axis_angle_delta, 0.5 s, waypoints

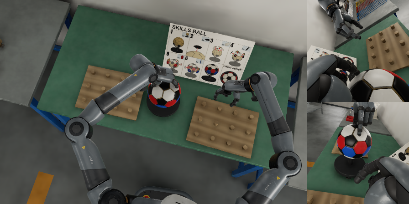R 616 -195 992, -39 16 -91, 39 92 0, 41, tips 16 7 123, 27 85 125, 6 44 75, -13 40 67. L 639 88 1027, 2 0 -100, -21 98 0, 66, tips 15 10 123, 29 -101 124, 6 -44 75, -13 -41 67. Base. Camera 103 66 2334, 32 5 -95, 14 -99 0

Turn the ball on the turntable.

right position: 0.1 0.0 -0.1; rotation: -0.17 0.98 0.04 0.1; gripper: 4.0; thumb: 0.0 0.0 0.0; index: 0.0 0.0 0.0; middle: 0.0 0.0 0.0; ring: 0.0 0.0 0.0
left position: -0.2 0.4 -0.5; rotation: -0.01 0.01 1.00 41.7; gripper: 5.1; thumb: 0.4 -0.7 0.1; index: -0.1 0.5 0.1; middle: 0.0 0.0 0.0; ring: 0.0 0.0 -0.1
base: 0.0 0.0 0.0
